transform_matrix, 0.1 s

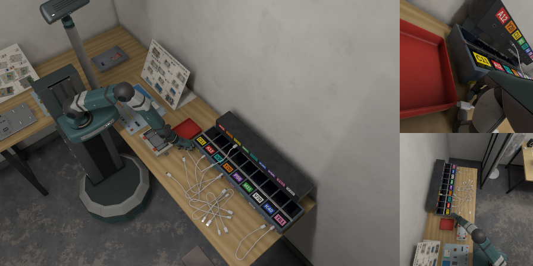R 453 423 -4, 0 0 -100, 70 71 0, 13, tips 18 27 107, 17 66 108, 6 43 74. Base. Camera 1367 -139 1703, -46 34 -82, 63 78 -3
matrix: -0.713 0.701 0.001 0.453 0.701 0.713 0.004 0.423 0.002 0.004 -1.000 -0.004; gripper: 0.013; thumb: 0.018 0.027 0.107; index: 0.017 0.066 0.108; middle: 0.006 0.043 0.074
base: 0.000 0.000 0.000

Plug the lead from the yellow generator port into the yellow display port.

matrix: -0.713 0.701 0.002 0.453 0.701 0.713 0.002 0.423 0.000 0.003 -1.000 -0.005; gripper: 0.009; thumb: 0.018 0.032 0.107; index: 0.017 0.062 0.108
